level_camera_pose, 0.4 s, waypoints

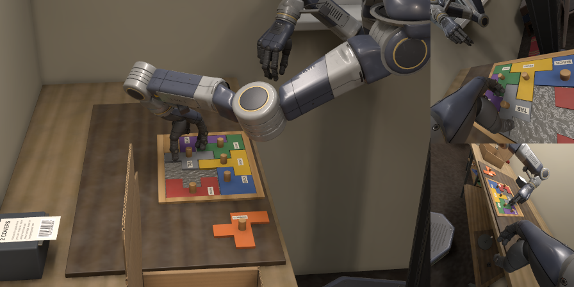R 167 716 1705, 0 100 0, -61 0 -79, 28, tips 15 26 124, 24 68 126, 6 68 126, -10 40 66, -21 39 60. L -69 794 1417, 1 100 -2, -71 -1 -70, 65, tips 15 -7 125, 24 -87 126, 6 -87 126, -10 -41 63, -22 -39 57. Base. Camera 1650, 0 48 88, 100 0 0
R542679676500600500439500421028t500500500i500500500m500500500r500500500l500500500 L483698604501600498429499430065t500500500i500500500m500500500r500500500l500500500 B500500500

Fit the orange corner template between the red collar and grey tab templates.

R542679676500600500439500420028 L483698604501600498429499430096t501519498i500481498m500482499r500500503l501500502
